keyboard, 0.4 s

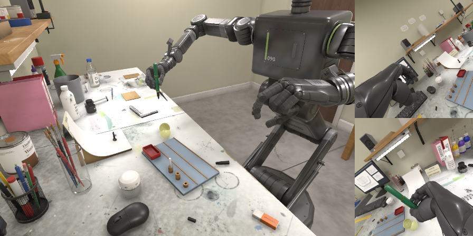R -104 317 905, 15 37 -92, -99 2 -15, 10, tips 8 32 124, 21 57 126, 4 58 125, -13 58 122, -28 54 109. L 188 245 434, -64 77 0, 77 64 -1, 26, tips 15 -26 124, 24 -67 126, 7 -68 126, -10 -41 66, -21 -39 60. Base. Camera 511, -2 48 88, 100 4 0

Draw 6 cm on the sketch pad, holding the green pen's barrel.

R> a31 f9 w61 i2 e8 x10 thumb -2 -1 0
